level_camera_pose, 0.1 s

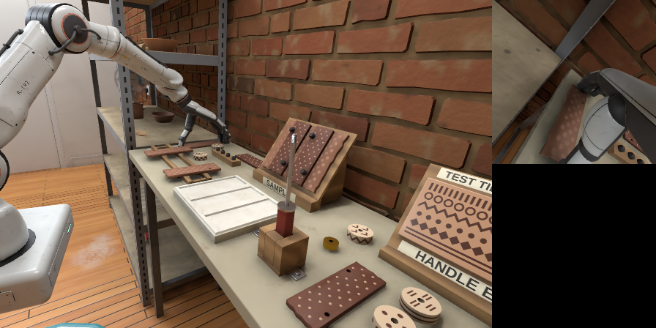R -171 317 1120, 5 100 -6, 83 -1 56, 136, tips 21 -33 165, 30 165 166, 5 166 167, -18 166 163, -40 163 134. Base. Camera 324, 2 34 94, 100 -5 0
R457579530505600494583499556136t500500500i500500500m500500500r500500500l500500500 B500500500

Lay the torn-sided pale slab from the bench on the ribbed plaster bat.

R457580530505600493583500556136t501506503i500490507m501490507r500495503l500490508
